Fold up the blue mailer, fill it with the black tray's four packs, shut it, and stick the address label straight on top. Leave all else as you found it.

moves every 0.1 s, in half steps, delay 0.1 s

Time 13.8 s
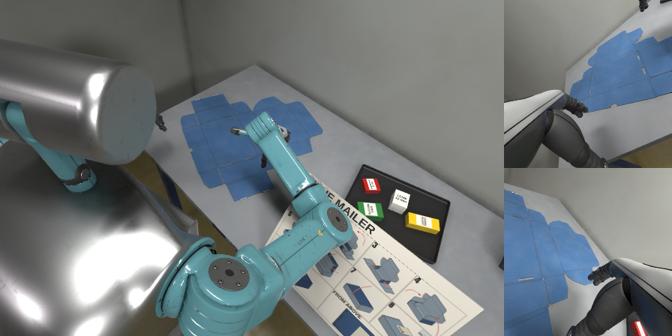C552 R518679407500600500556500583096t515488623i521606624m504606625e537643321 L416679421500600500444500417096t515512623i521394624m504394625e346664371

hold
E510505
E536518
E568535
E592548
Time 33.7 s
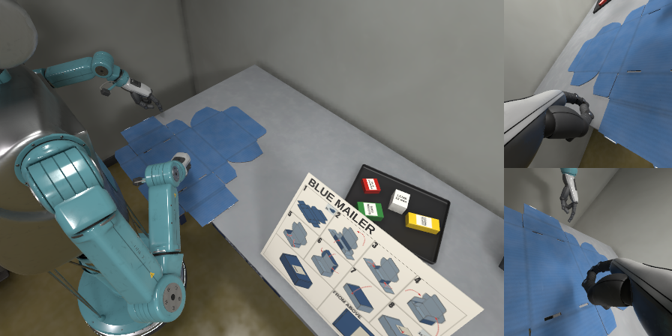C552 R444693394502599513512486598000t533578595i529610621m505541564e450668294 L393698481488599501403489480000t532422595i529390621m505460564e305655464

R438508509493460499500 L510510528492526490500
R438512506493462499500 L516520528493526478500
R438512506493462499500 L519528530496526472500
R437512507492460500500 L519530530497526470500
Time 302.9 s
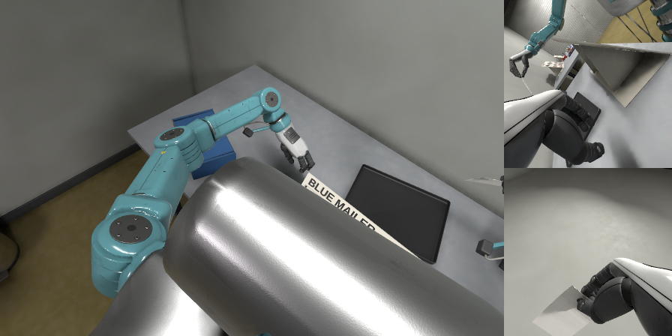C552 R634626342525558578518418555000t516541623i522550625m505553624e626621219 L535677393523597507433511573030t515476624i521431626m504430625e458629364

R481490508
hold
hold
hold
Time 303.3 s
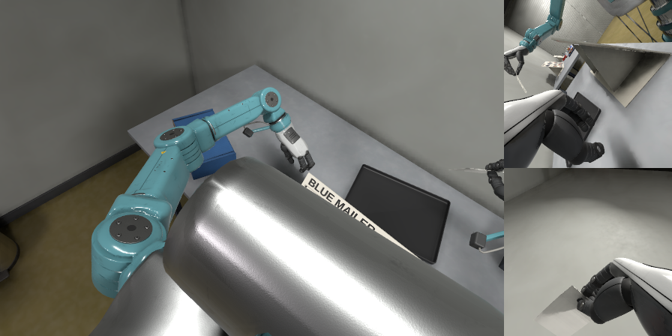C552 R627622345520558579514419557000t516541623i522550625m505553624e626619221 L535677393523597507433511573030t515476624i521431626m504430625e458629364

B500502499
R502500499 B499505498
B498511496
B497517494
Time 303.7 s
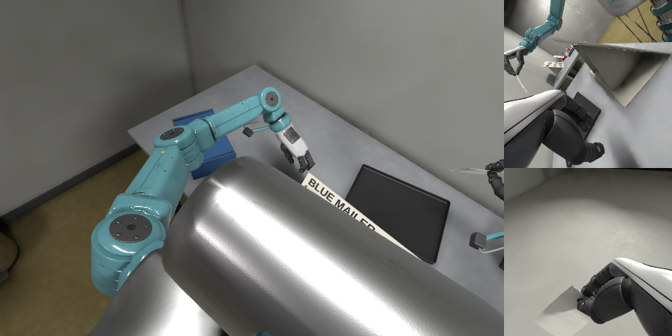C552 R627622345520558579515419556000t516541623i522550625m505553624e625619221 L535677393523597507433511574030t515476624i521431626m504430625e457629364

B495523491
B494528489
B494534487
B493539486
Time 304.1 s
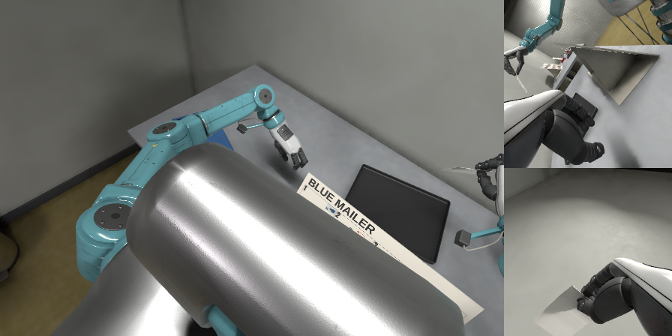C552 R620622345522558578516419556000t516541623i522550625m505553624e616619222 L529677396523597506435511575030t515476624i521431626m504430625e451629369

B492543484
B492548482
B491552480
B490556479
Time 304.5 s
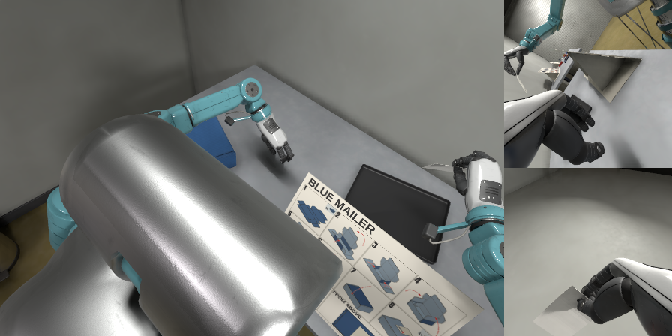C552 R608622347525558577519419555000t516541623i522550625m505553624e597619224 L520676402523597505439511578030t515476624i521431626m504430625e440629380

B489559477
B489562476
B489565475
B489567475
